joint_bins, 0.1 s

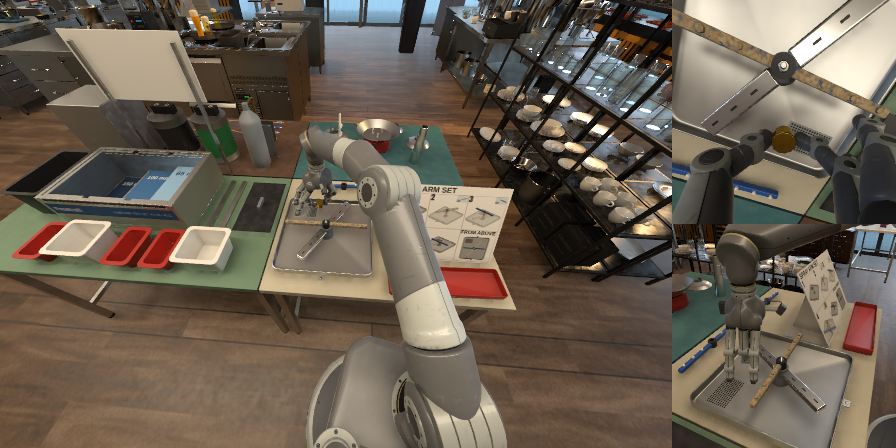R joints -29 59 21 54 -42 84 -101, 632 447 109, -1 0 -100, -55 84 1, 26, tips 0 -26 175, 30 97 176, 0 23 178, -30 95 176. Torso joints 711. Base. Camera 13 180 789, 60 19 -78, 30 -95 0

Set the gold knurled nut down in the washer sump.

127 134 127 126 130 123 137 18 128 128 128 128 128 128 128 128 128 128 128 128 128 128 128 128
